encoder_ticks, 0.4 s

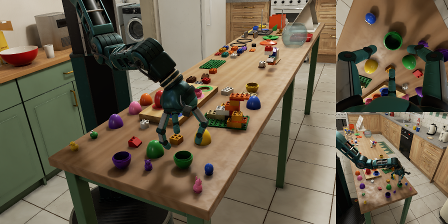R joints -31 33 70 25 -72 141, 514 312 77, -1 0 -100, -36 -93 1, 79, tips 0 -48 152, 41 24 152, -41 24 152. Torso joints 766. Base. Camera 1240 278 487, -91 1 -41, 4 100 -8
1695,2425,2842,2329,1232,3652,79,0,-48,152,41,24,152,-41,24,152,766,0,0,2048

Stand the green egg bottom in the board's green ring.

1708,2469,2762,2325,1281,3651,80,0,-48,152,42,24,152,-42,24,152,766,0,0,2048
